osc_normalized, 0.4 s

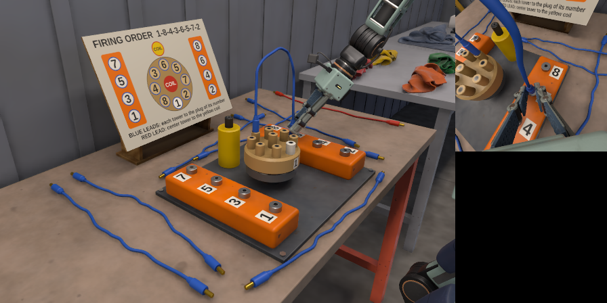R 521 10 902, 43 40 -81, 67 -74 -1, 20. Base. Camera 34 881 1311, 58 -68 -45, -76 -64 0

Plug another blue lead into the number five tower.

[-0.059, -0.044, 0.027, -0.021, 0.021, 0.000, 0.62, 0.000, 0.000, 0.000]
